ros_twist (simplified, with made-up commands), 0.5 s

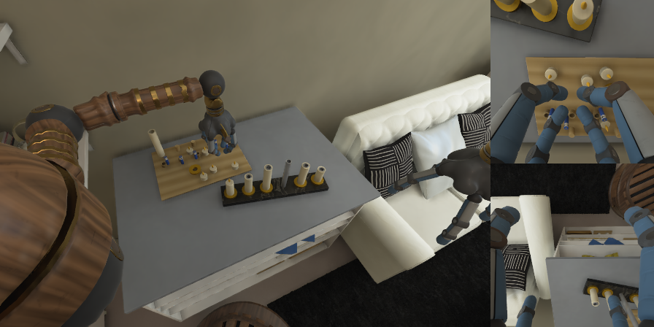R 584 -339 278, 2 -1 -100, 0 100 -1, 195, tips 0 -110 179, 109 0 179, 0 109 179, -109 0 179. L 644 355 156, 0 -1 -100, -100 -1 0, 27, tips 0 23 179, 23 0 179, 0 -23 179, -23 0 178. Base. Head 22 50. Camera 108 29 806, 59 24 -77, 37 -93 0

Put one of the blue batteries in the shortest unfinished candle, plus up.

right_twist: {linear: {x: 0.000, y: 0.001, z: 0.000}, angular: {x: 0.00, y: 0.00, z: 0.00}}
right_gripper: {position: 0.195}
right_thumb: {thumb_x: 0.000, thumb_y: 0.000, thumb_z: 0.000}
right_index: {index_x: 0.000, index_y: 0.000, index_z: 0.000}
right_middle: {middle_x: 0.000, middle_y: 0.000, middle_z: 0.000}
right_ring: {ring_x: 0.000, ring_y: 0.000, ring_z: 0.000}
left_twist: {linear: {x: 0.028, y: 0.216, z: -0.065}, angular: {x: 0.00, y: -0.01, z: 0.24}}
left_gripper: {position: 0.027}
left_thumb: {thumb_x: 0.000, thumb_y: 0.000, thumb_z: 0.000}
left_index: {index_x: 0.000, index_y: 0.000, index_z: 0.000}
left_middle: {middle_x: 0.000, middle_y: 0.000, middle_z: 0.000}
left_ring: {ring_x: 0.000, ring_y: 0.000, ring_z: 0.000}
cmd_vel: {linear: {x: 0.000, y: 0.000}, angular: {z: 0.000}}
head: {pan: 0.00, tilt: 0.00}
